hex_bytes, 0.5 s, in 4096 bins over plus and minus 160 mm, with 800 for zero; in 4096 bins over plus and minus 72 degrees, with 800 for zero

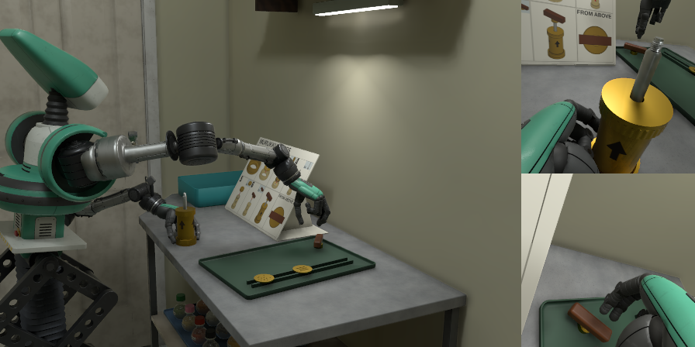R 149 488 1598, -1 100 -1, 99 0 -11, 38, tips 15 20 124, 24 73 125, 6 73 125, -10 40 66, -22 39 60. L -231 559 1648, 29 68 -67, -92 1 -39, 39, tips 13 -10 124, 15 -83 125, 6 -45 63, -10 -43 56, -22 -42 50. Base. Camera 1424, 0 21 98, 100 0 0

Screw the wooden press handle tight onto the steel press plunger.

7F190B84980080275C9A0800800800800800800800800800800800800800800800800800800800800800C07800800800800800800800800800800800800800800800800800800
